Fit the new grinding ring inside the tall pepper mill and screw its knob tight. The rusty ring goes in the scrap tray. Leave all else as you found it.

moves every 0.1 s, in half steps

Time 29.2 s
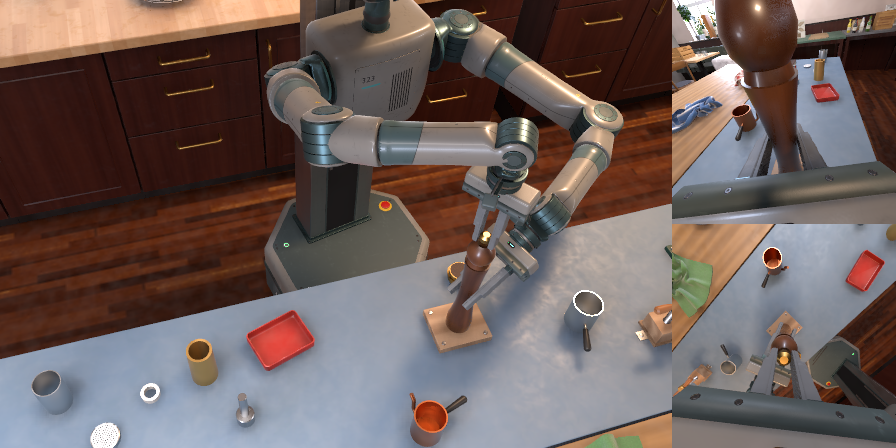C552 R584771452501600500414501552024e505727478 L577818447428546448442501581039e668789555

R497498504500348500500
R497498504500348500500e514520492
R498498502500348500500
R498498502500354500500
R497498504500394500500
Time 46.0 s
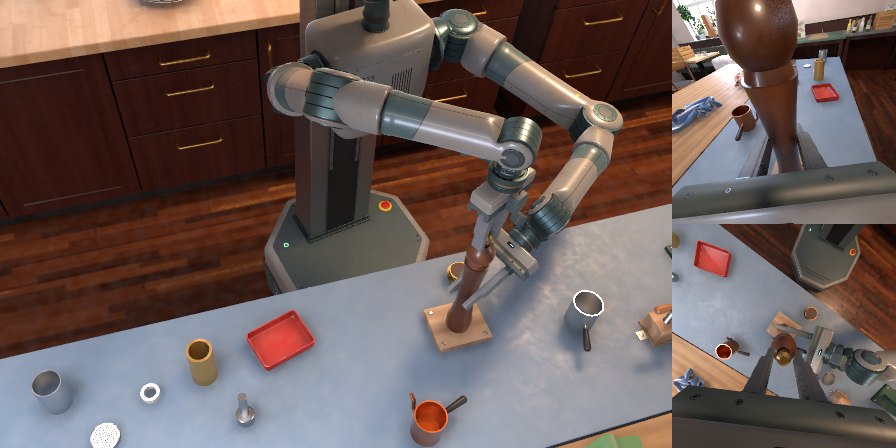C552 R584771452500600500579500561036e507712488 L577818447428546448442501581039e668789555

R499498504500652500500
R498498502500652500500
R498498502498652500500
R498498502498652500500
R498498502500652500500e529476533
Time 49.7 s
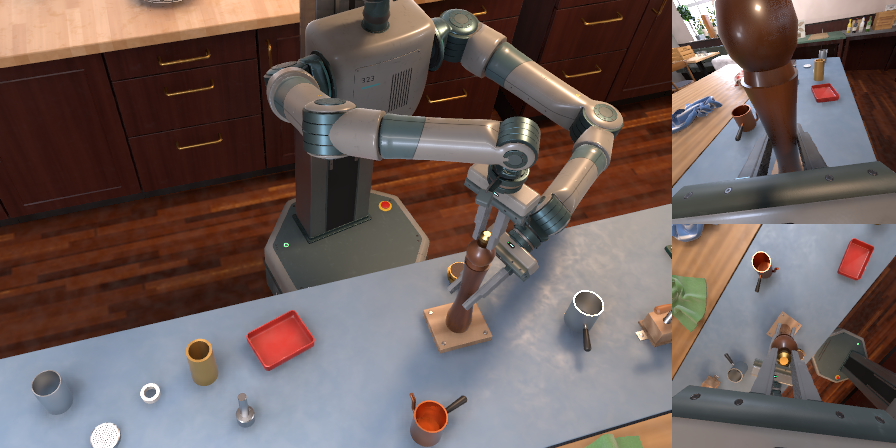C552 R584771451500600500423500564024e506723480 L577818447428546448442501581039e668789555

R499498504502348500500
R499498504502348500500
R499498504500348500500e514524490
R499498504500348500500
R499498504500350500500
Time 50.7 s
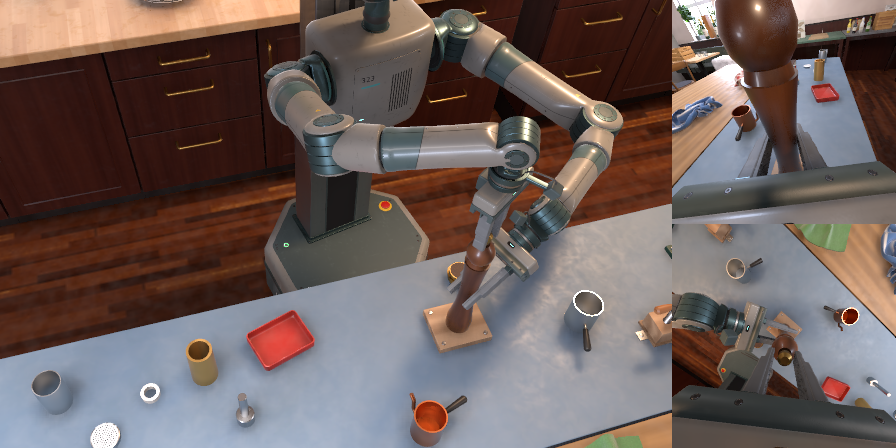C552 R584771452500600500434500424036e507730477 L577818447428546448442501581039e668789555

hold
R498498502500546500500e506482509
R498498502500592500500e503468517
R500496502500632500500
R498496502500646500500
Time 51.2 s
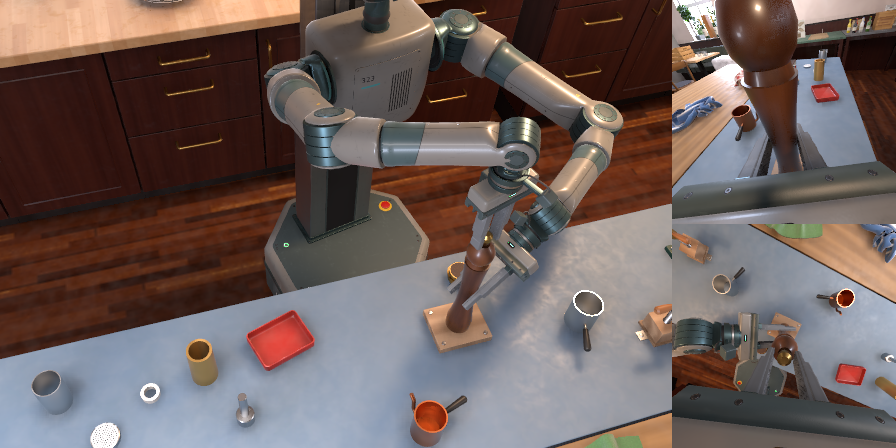C552 R584771452500600500412500453036e506726479 L577818447428546448442501581039e668789555

R498498502500650500500e505476515
R498498502500652500500
R498498502500652500500
R500496502500652500500
R498498502500652500500
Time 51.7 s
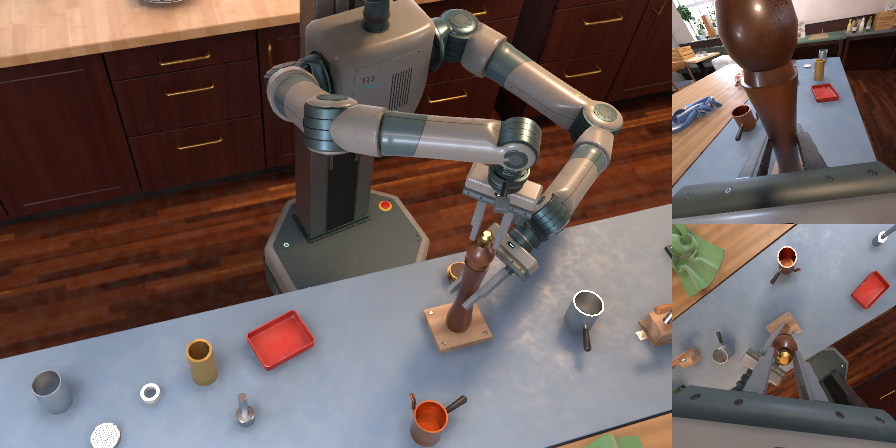C552 R584771452500600501415499552036e506721481 L577818447428546448442501581039e668789555

R498498502498652500500e507476517
R500498502498652500500
R500498502498652500500
R500498502500648500500
R498498502500646500500
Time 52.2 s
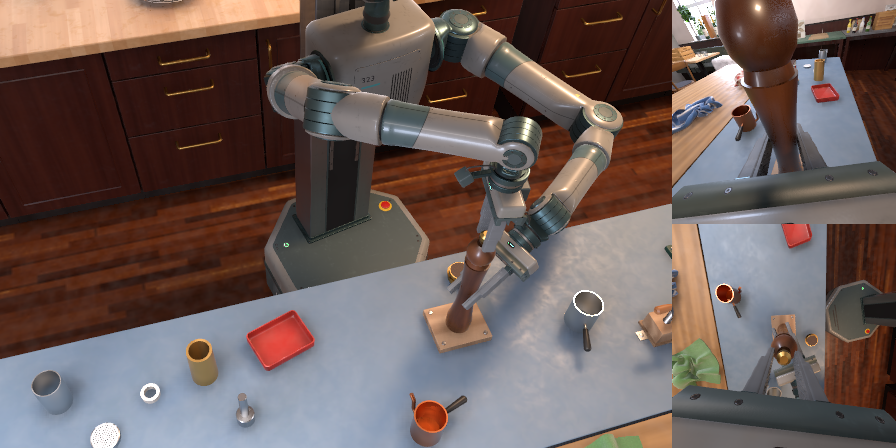C552 R584771452500600500501500600036e506716485 L577818447428546448442501581039e668789555

R498498502500644500500
R498498502498646500500
R498498502498650500500
R498496502498652500500e514474525
R498498502500652500500
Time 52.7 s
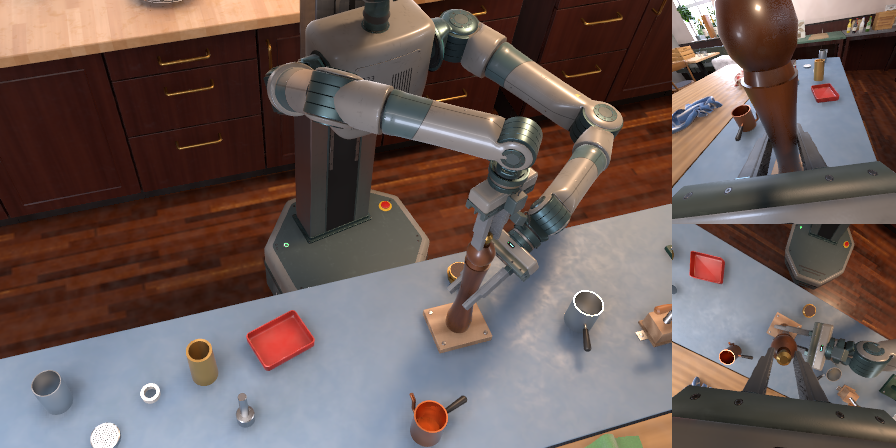C552 R584771451500600500585500552036e507711489 L577818447428546448442501581039e668789555

R498496502500652500500
R498498502500652500500
R498498502498652500500e525476533
R498498502498652500500
R498498502498652500500
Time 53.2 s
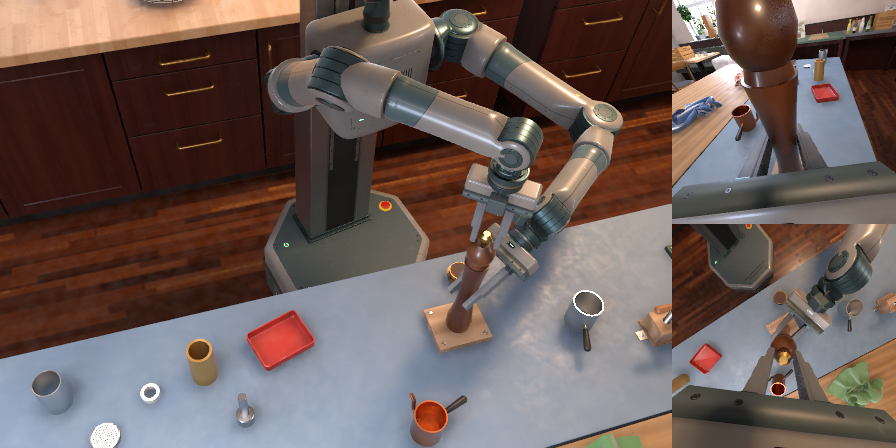C552 R584771451500600500588500453036e510705495 L577818447428546448442501581039e668789555

R500496502500652500500
R498498502500648500500e535482533
R498498502500614500500
R498498502500570500500
hold
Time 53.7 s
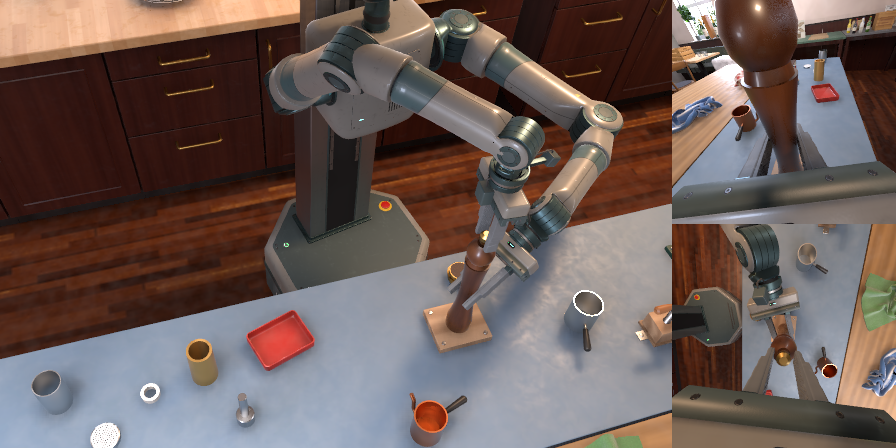C552 R584771451500600500519500402036e514701502 L577818447428546448442501581039e668789555

R498498502500510500478
hold
hold
hold
R498498500500496500500
R498498502500462500500e486526465
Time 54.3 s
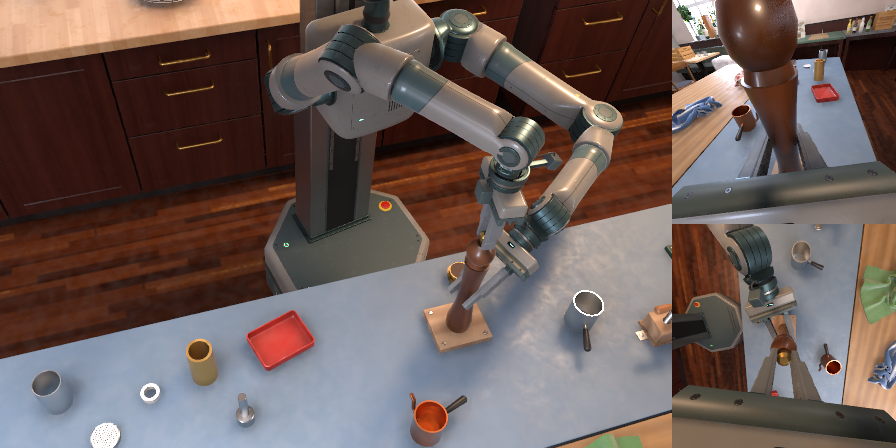C552 R584771451500600500515500401024e515701502 L577818447428546448442501581039e668789555

R498498502500416500500e470546438
R498498502500376500500
R498498500500358498500
R498498502500350498500
R500498502500348498500
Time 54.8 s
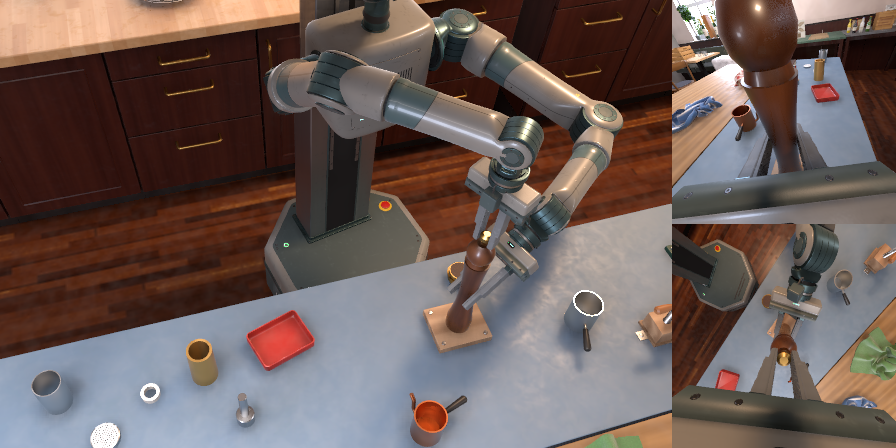C552 R584771452499600500577500437024e509708493 L577818447428546448442501581039e668789555

R500498500500346498500
R500498500500348498500
R500498500500348498500
R500498502500348500500
R500498502500348500500e502534476
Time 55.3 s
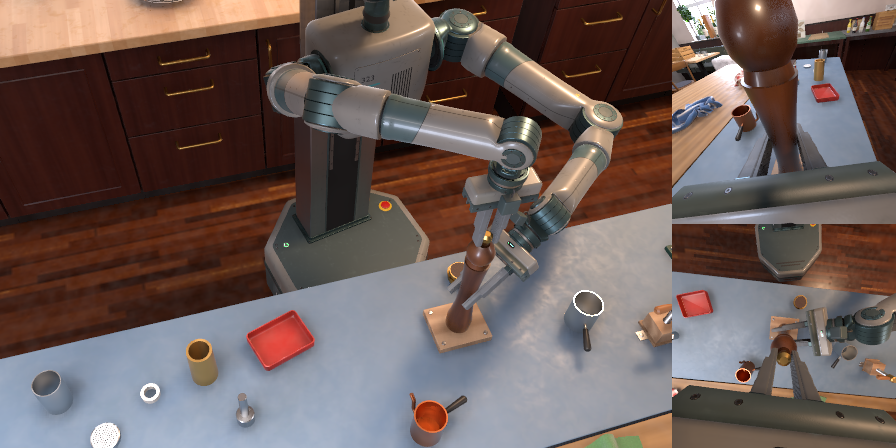C552 R584771451500600500594500535024e506715486 L577818447428546448442501581039e668789555

R500498502500348500500
R500498502500348500500
R500498502500346500500
R500498502500346500500e509532481
R500498502500346500500
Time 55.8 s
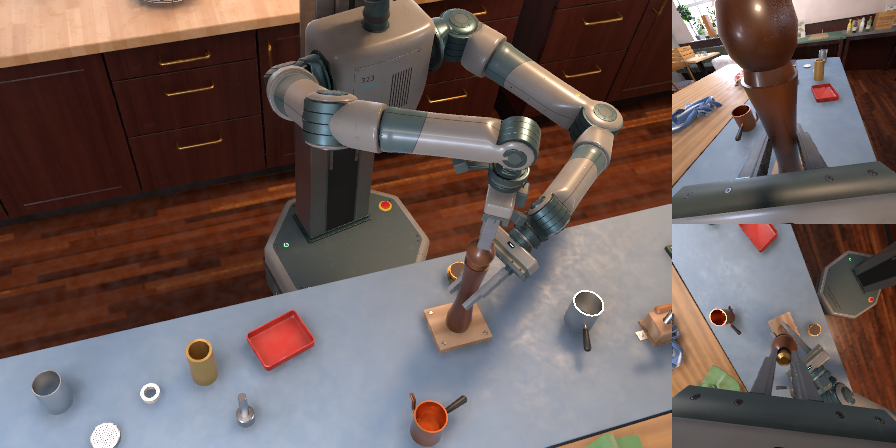C552 R584771451500600500517500599024e506720482 L577818447428546448442501581039e668789555

R500498502502348500500
R500498502502348500500
R500498502500348500500e512526488
R500498502500348500500
R500498502502348500500
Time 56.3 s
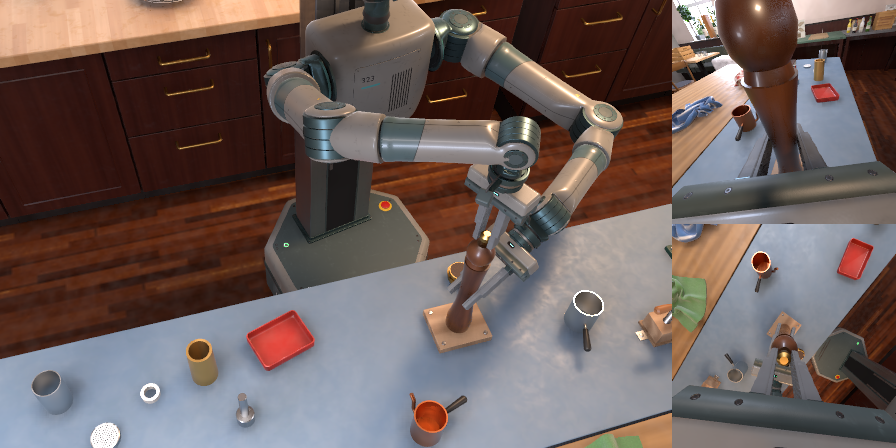C552 R584771451500600500423500564024e506725479 L577818447428546448442501581039e668789555

R500498502502348500500
R500498502502348500500
R500498502500346500500e512520490
R500498502500346500500
R500498502500350500500
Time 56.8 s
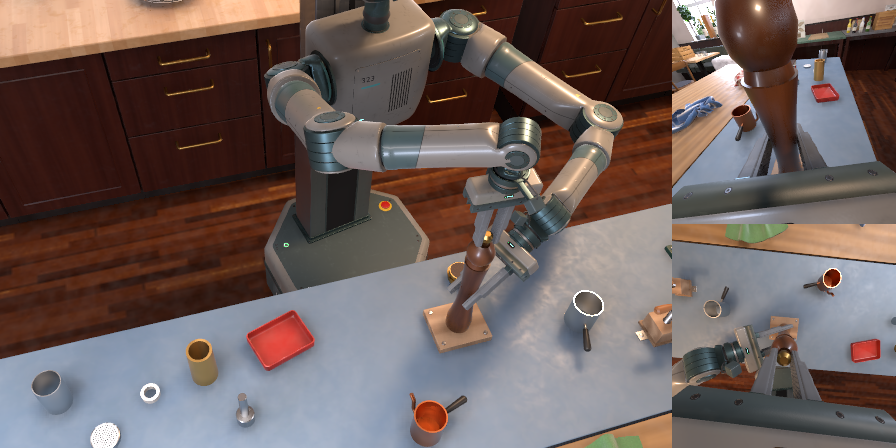C552 R584770451500600500406500466024e507729477 L577818447428546448442501581039e668789555

R498494502500386500500
R498488502500430500500e511500504
R498482502e508488510
R499480504
R499484504
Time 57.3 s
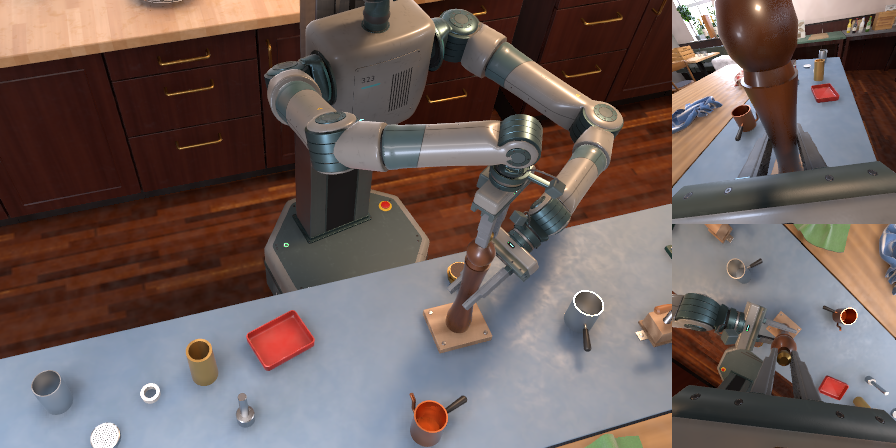C552 R584769451500600500435500424024e508729477 L577818447428546448442501581039e668789555

hold
hold
hold
R491486503
R481476505
R447474511e453474502
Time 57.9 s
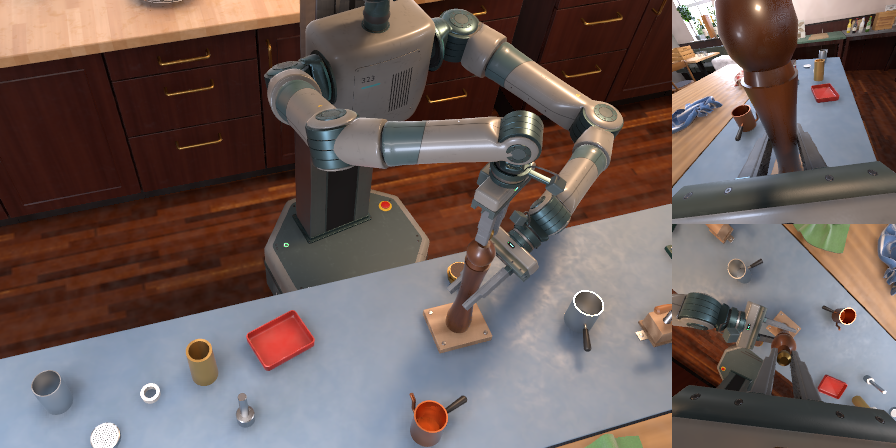C552 R583767451499600500435500424024e508728478 L577818447428546448442500581039e668789555

R414482515e411474497
R382492522
R364496525
R357498526
R355498525502502500500
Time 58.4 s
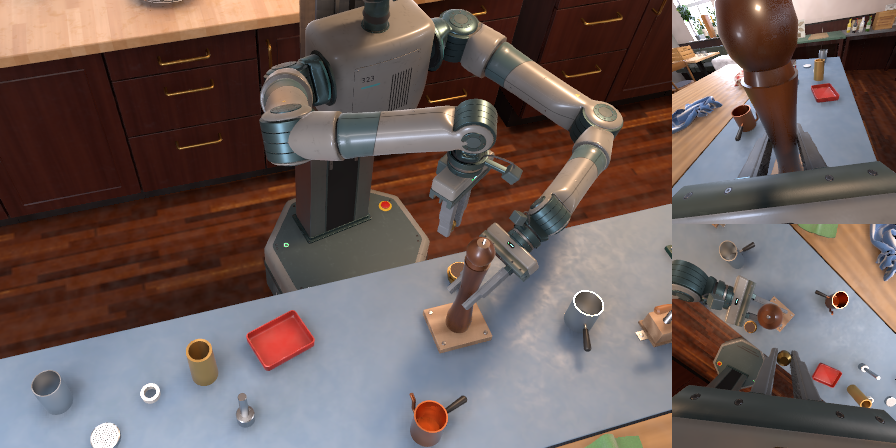C552 R563765455500600499435499424024e484724476 L577818447428546448442501581039e668789555

R355500525e364512502
R357504526e363500519
R361520526e366506523
R374542525e373524518 L500494502
R401578519e398548504 L500482502
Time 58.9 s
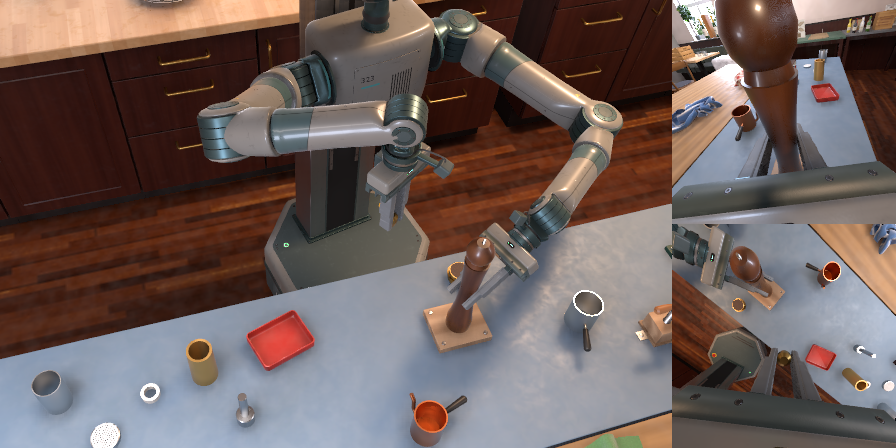C552 R535767459500600499434500425024e456726479 L577818447428546448442501581039e668789555

R434606515e424560493 L500464502
R468628509e452566483 L500438502
R491636506e473566479 L502416502
R503640505e488564478 L501390504500500500500
R510642504e494568475 L501370504
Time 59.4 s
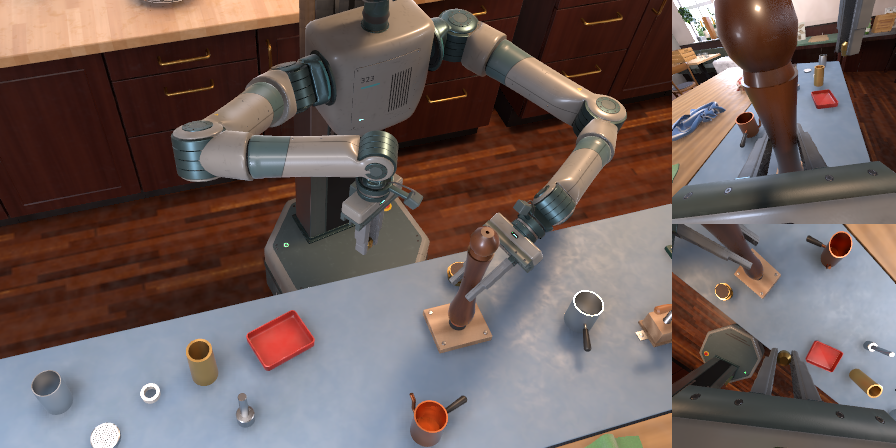C552 R527792460499600500434500425024e445738477 L577807446428546448442501581039e669783555

R510642502e499574473 L501356504
R510642502 L499350504
R510642502 L499350504e485418491
R512640502 L499350504e481418491
R512640502 L501350504e479418492
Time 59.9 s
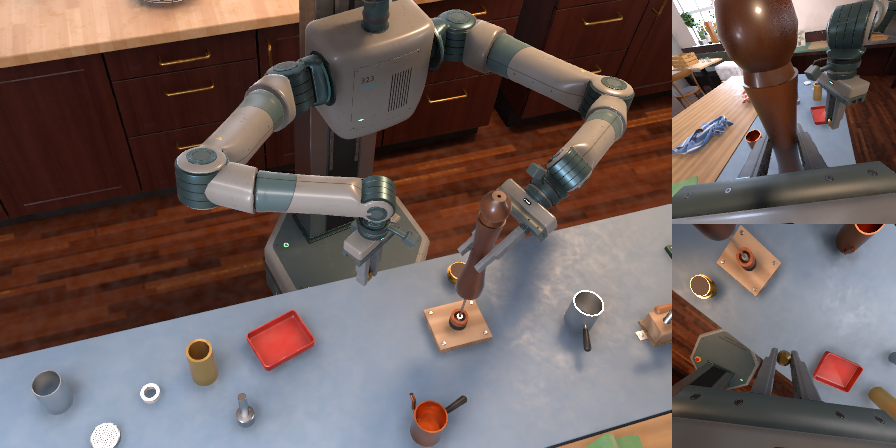C552 R529820460499600500434500425024e445752472 L577779446428546448442500581039e667766554

R510640504 L501348504e473422489
R508636503498502498500 L501350504e470422489
R504626503 L499350504e465420490
R502602502 L499354504
R502574502 L499360504
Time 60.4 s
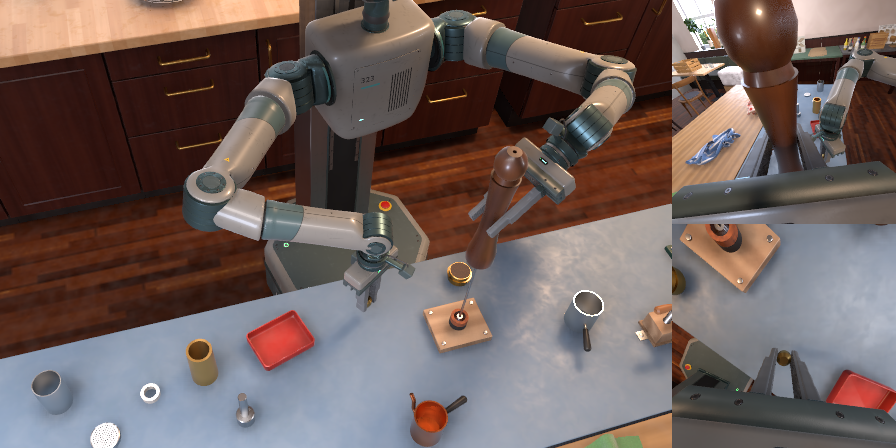C552 R530847460500600500433500425024e447764469 L577750446428546448442500581039e661750552

R502550502 L499384504
R502534502500500500518 L501414504
R501522504 L501448504
hold
hold
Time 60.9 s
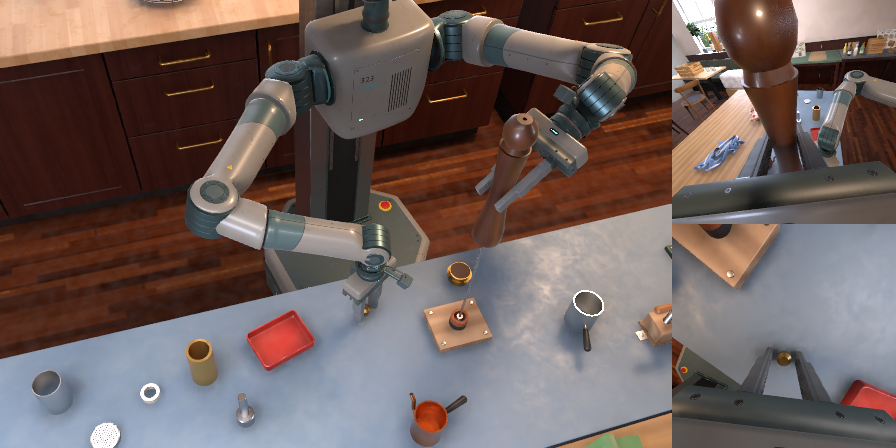C552 R531855460500600500433500425042e448768468 L577734446428546448442500581039e656741551

hold
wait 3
R502496502 L503496505
L505496507
hold
hold
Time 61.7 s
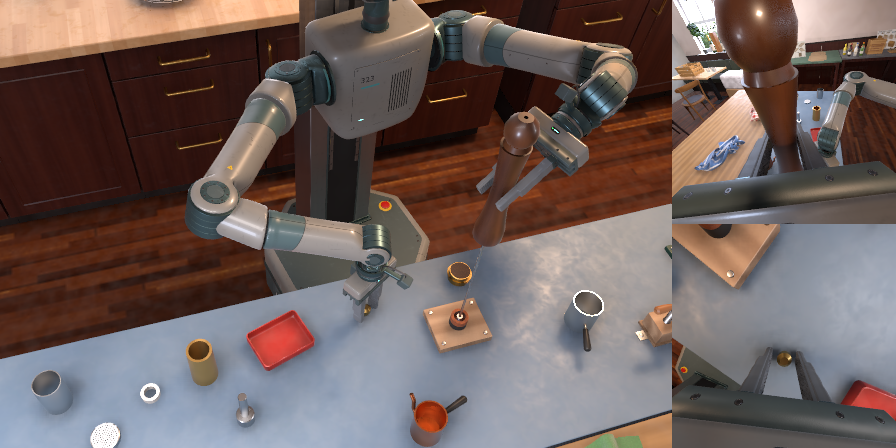C552 R531855460500600500433500425042e448768468 L577734447428546448442500581039e656741551

hold
R502498502
hold
R502496502 L503496505
R502482502 L514494513
R504466503498500500520 L533492522e518502515
R518448499493500495500 L562488539e537504535
R541442495486500487500 L592484557e552508550
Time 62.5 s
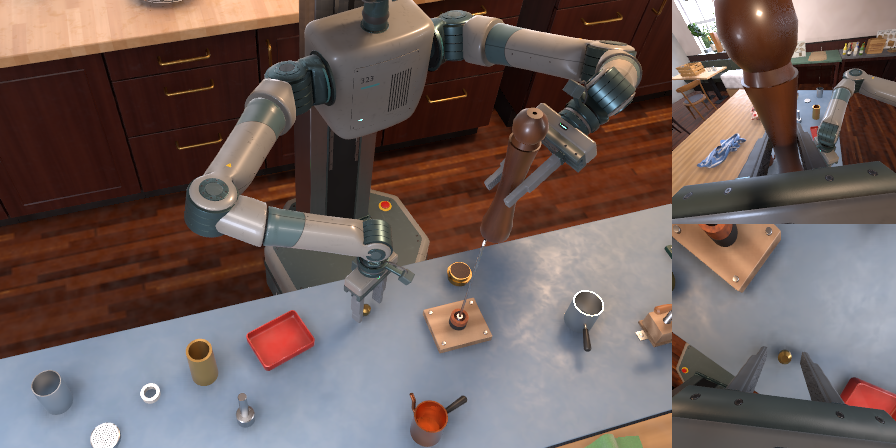C552 R532850459502600498433500425062e448766468 L583733450428546448441500581039e659741554

R582454484474502475500 L610482568e561514559
R616472478464502463500 L613482571e558516561
R640486476455504454500 L595484559e546516551
R651488482452504449500 L569488545e531510534
R656482493450502447500 L538492527e515506517
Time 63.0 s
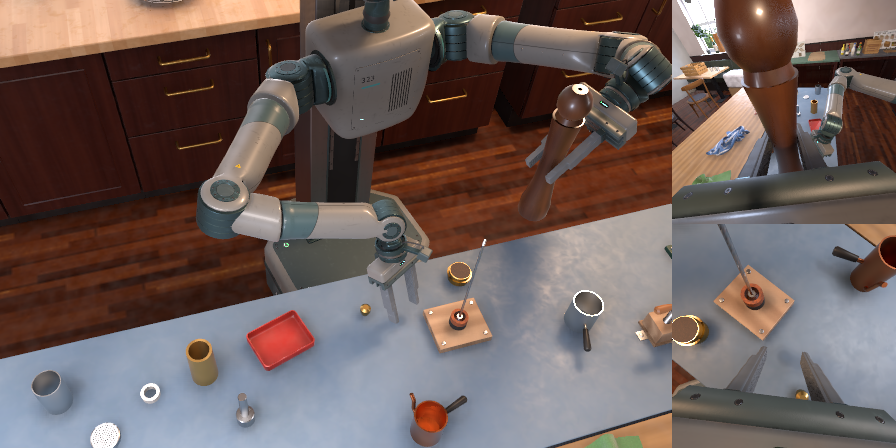C552 R555845455526593473431498427062e453766467 L602730461428546448441501581039e670744565

R652476500450502447500 L518494513e504502503
R637478504458502452500 Le498502498
R616484500466500462500
R589494489478500474500
R567502479487500483500
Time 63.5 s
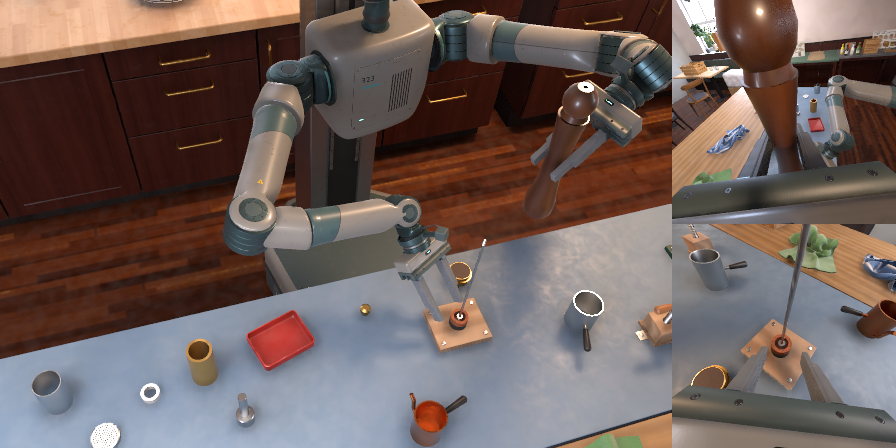C552 R580842454548574452430499428062e466775463 L603730462428546448442500581039e671744567

R549508474
R535512476
R521508483
R510504492498500498468
hold
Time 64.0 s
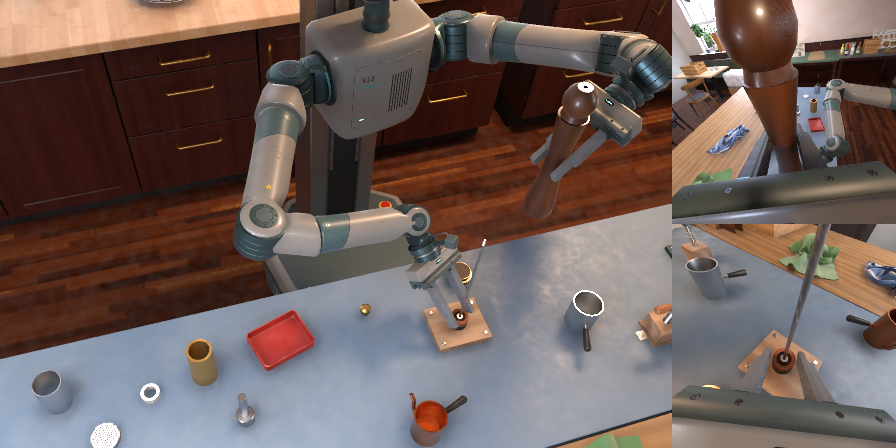C552 R586844450550571451430500428039e471778463 L603730462428546448442500581039e671744567

hold
hold
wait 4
L496498501
hold
hold
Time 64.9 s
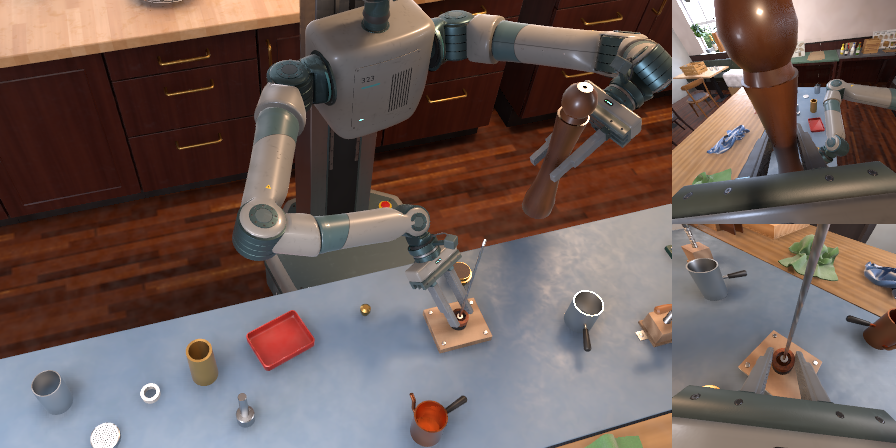C552 R586844450550571451430500428039e471779463 L603730462428546448442500581039e671744567

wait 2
R500486502
R500470502
R500444502
R500422502
R500398502
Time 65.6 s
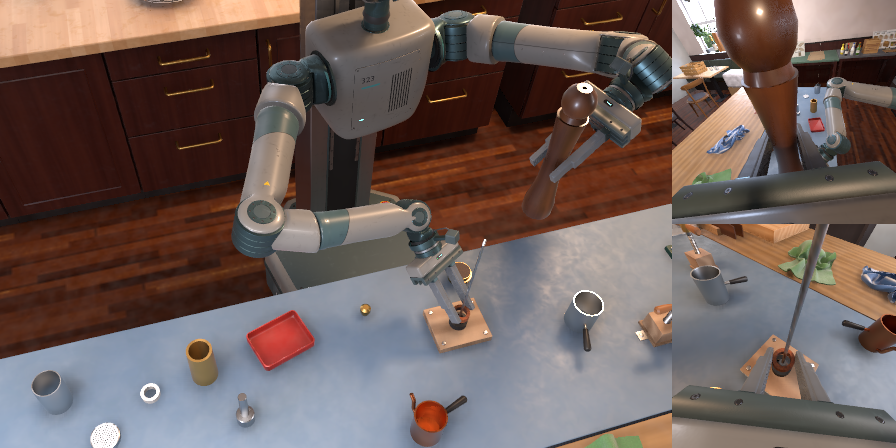C552 R586838450550571451430500428039e471775463 L603730461428546448442500581039e671744566

R500378502e497418508
R498366502
R500358502
R500356502
R499356504
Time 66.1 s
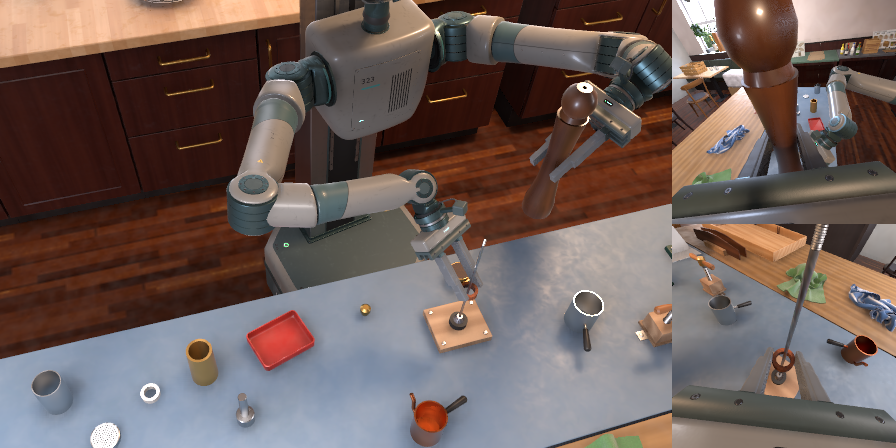C552 R586813450550571451430500428039e469758465 L603730462428546448442500581039e671744566

R497356504
R498356502
R498356502e500422522
R500356502e504422523
R499360504
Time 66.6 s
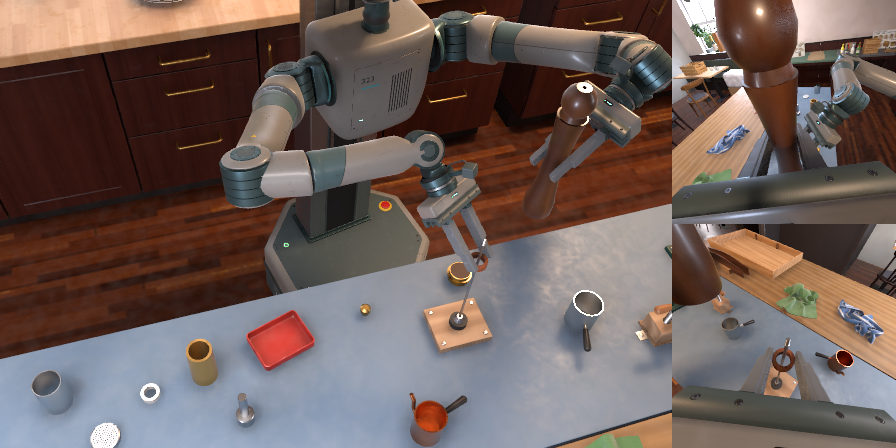C552 R585785450550571451430500428039e468743469 L603730461428546448442500581039e671744566

R499366504
R499392504
R500420502
R498454502
hold
